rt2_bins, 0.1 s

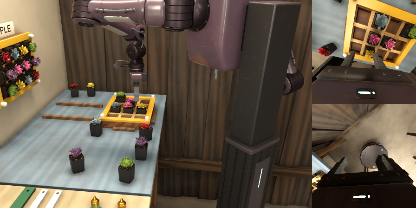R 276 -304 972, 0 0 -100, -93 -36 0, 110. L 412 154 932, 0 0 -100, 86 -50 0, 57. Base. Camera -611 787 1411, 74 -54 -40, -58 -81 2

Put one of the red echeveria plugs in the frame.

0 128 128 128 128 128 128 0 125 139 127 128 128 143 122 128 128 128
